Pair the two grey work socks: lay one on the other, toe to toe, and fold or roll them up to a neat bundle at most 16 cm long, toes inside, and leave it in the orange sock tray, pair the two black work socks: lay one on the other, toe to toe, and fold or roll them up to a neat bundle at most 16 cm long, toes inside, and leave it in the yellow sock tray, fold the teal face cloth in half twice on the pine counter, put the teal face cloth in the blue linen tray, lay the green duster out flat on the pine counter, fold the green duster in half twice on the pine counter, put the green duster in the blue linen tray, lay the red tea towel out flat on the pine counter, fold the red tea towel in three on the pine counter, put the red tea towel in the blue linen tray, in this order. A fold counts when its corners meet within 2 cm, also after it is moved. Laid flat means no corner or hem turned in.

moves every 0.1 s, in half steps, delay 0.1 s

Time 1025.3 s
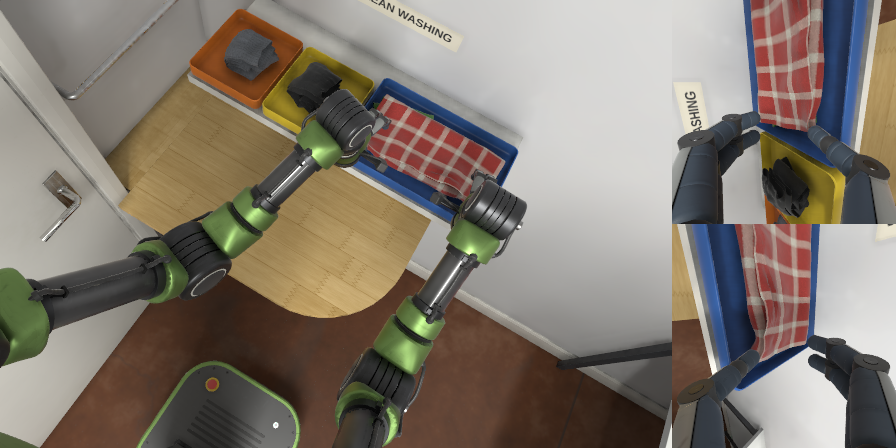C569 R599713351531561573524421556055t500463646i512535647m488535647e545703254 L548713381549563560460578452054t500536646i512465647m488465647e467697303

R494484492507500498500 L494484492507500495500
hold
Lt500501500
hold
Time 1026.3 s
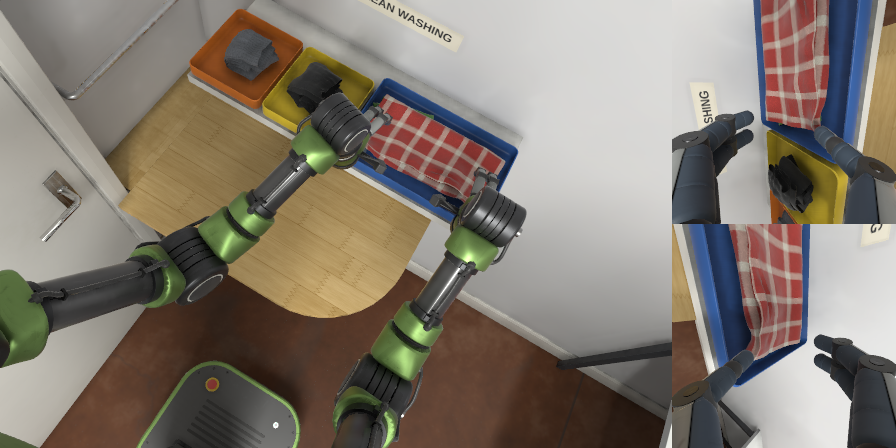C569 R599710350532559575523419554068t500456646i512542647m488542647e544704253 L547710381551560562461580454069t500544646i512458647m488458647e466698302

R500486500503500497500t500497500i500504500m500504500 L497486500503500497500i500496500m500496500
R500482500t500495500i500505500m500505500 L497484500503500497500t500505500i500495500m500495500
R502482501504500498500i500504500m500504500 L497482500503500497500i500496500m500496500
R502480501t500495500i500505500m500505500 L497480500504500495500t500505500i500495500m500495500
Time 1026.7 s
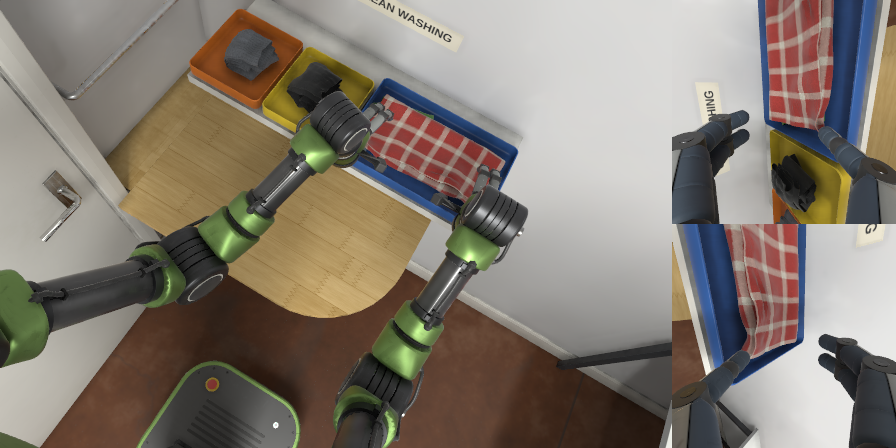C569 R599708351532557575523418553078t500452646i512547647m488547647e544703254 L547708381552559563463581455079t500549646i512453647m488453647e466698302

R502480501504500498500t500496500i500504500m500504500 L499480502i500496500m500496500
R502480501504500498500t500495500i500505500m500505500 L500480500505500497500t500505500i500495500m500495500
R502480501t500496500i500504500m500504500 L500480500t500504500i500495500m500495500
R502480501504500498500t500495500i500505500m500505500 L500480500504500498500t500505500i500495500m500495500
